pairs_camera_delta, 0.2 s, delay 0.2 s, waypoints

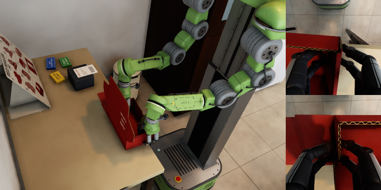R -117 61 1398, -17 75 64, 48 63 -61, 0, tips 18 1 142, 18 15 144, -18 7 142, -18 -7 142. L 15 197 1270, -16 63 76, 46 73 -51, 27, tips 19 22 147, 18 -21 147, -18 -23 146, -18 21 147. Base. Camera 1062, 11 -71 -70

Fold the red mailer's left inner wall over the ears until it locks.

R: position x=+3 y=+4 z=+9 rotation rx=+0.7 ry=+0.4 rz=-0.5 thumb thumb_x=+2 thumb_y=+12 thumb_z=-7 index index_x=+0 index_y=-16 index_z=-6 middle middle_x=+0 middle_y=-11 middle_z=-5 ring ring_x=+0 ring_y=+11 ring_z=-4 | L: position x=-2 y=-6 z=-11 rotation rx=+1.9 ry=-3.2 rz=+5.9 grip=-2 thumb thumb_x=+0 thumb_y=+0 thumb_z=+0 index index_x=+1 index_y=+2 index_z=+0 middle middle_x=+0 middle_y=+1 middle_z=+0 ring ring_x=+0 ring_y=-2 ring_z=-1 | base forward=+0 left=+1 turn_left=+0.0
